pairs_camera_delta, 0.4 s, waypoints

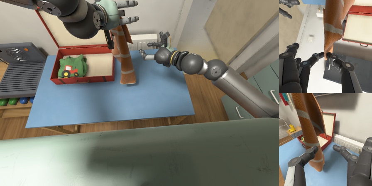R 33 -212 592, -69 -45 56, 69 -65 33, 40, tips 0 -30 145, 23 103 129, 0 28 147, -23 103 129. L -91 -295 462, 16 -58 80, -98 -2 18, 1, tips 0 10 145, 23 -78 145, 0 -9 148, -23 -78 145. Base. Head -5 64. Camera 804, 0 -44 -90

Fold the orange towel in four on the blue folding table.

R: position x=-11 y=-21 z=+13 rotation rx=-0.1 ry=-1.8 rz=-3.4 grip=-7 thumb thumb_x=+0 thumb_y=+4 thumb_z=+0 index index_x=+0 index_y=-1 index_z=+1 middle middle_x=+0 middle_y=-5 middle_z=+0 ring ring_x=+0 ring_y=-1 ring_z=+0 | L: position x=+0 y=+0 z=+0 rotation rx=+0.1 ry=+0.0 rz=+0.0 grip=-1 thumb thumb_x=+0 thumb_y=-16 thumb_z=-7 index index_x=+0 index_y=+0 index_z=+0 middle middle_x=+0 middle_y=+25 middle_z=-14 ring ring_x=+0 ring_y=+0 ring_z=+0 | base forward=+0 left=+0 turn_left=+0.0
